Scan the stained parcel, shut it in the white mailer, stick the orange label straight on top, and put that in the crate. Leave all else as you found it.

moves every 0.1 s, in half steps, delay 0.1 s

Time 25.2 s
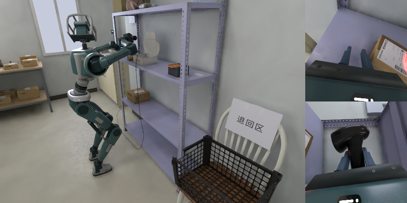C523 R446533763536491593480402498038e455549643 L425586801565562545557500418030e318574781

R496500514e490492511
R497500512e491494509
R497500512e493498510
R497500512e492496512
R499500513
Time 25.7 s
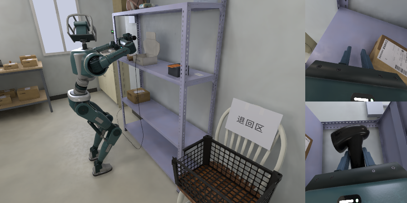C523 R444533767536491593480402498038e453547647 L425586801565562545557500418030e318574781

R497500512
R498500508
hold
R500498500
hold
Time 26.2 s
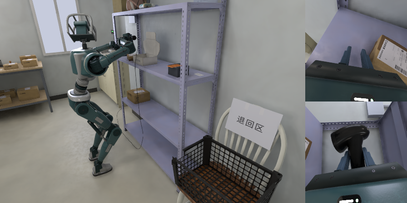C523 R444533769536491593480402498038e451547649 L425586801565562545557500418030e318574781

hold
hold
R500500476503502504500e509494482
R504500449503506508500
R509498420505510513500
R510498403508510517500
